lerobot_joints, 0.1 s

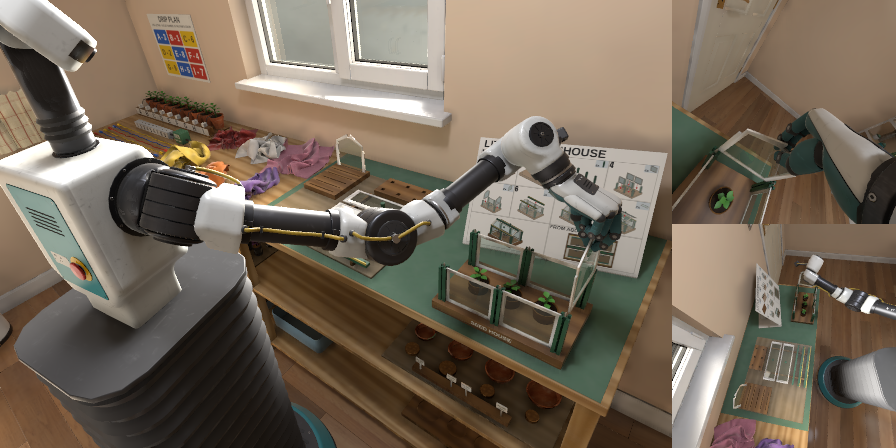R joints 51 43 50 -16 -90 66, 435 -732 1024, -6 -15 -99, -17 -97 16, 0, tips 16 39 124, 23 53 125, 6 52 125, -10 43 56, -22 42 51. Torso joints 354. Base. Camera -296 -690 1555, 66 48 -58, 50 -86 -13
{"j1.pos": 50.7, "j2.pos": 43.4, "j3.pos": 49.6, "j4.pos": -16.3, "j5.pos": -89.7, "j6.pos": 65.8, "grip.pos": 0, "thumb_x.pos": 15.8, "thumb_y.pos": 39.2, "thumb_z.pos": 124.2, "index_x.pos": 23.3, "index_y.pos": 53.0, "index_z.pos": 125.2, "middle_x.pos": 5.9, "middle_y.pos": 52.2, "middle_z.pos": 125.1, "ring_x.pos": -10.1, "ring_y.pos": 43.4, "ring_z.pos": 55.6, "little_x.pos": -22.1, "little_y.pos": 42.1, "little_z.pos": 51.0, "t1.pos": 353.5, "forward.pos": 0.0, "left.pos": 0.0, "turn_left.pos": 0.0}

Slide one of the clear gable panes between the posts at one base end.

{"j1.pos": 50.3, "j2.pos": 43.3, "j3.pos": 49.0, "j4.pos": -16.1, "j5.pos": -89.0, "j6.pos": 66.3, "grip.pos": 0, "thumb_x.pos": 17.6, "thumb_y.pos": 52.0, "thumb_z.pos": 119.8, "index_x.pos": 22.8, "index_y.pos": 47.7, "index_z.pos": 123.2, "middle_x.pos": 5.5, "middle_y.pos": 46.2, "middle_z.pos": 121.9, "ring_x.pos": -10.2, "ring_y.pos": 43.7, "ring_z.pos": 55.3, "little_x.pos": -21.3, "little_y.pos": 41.3, "little_z.pos": 50.9, "t1.pos": 353.5, "forward.pos": 0.1, "left.pos": 0.1, "turn_left.pos": 0.0}
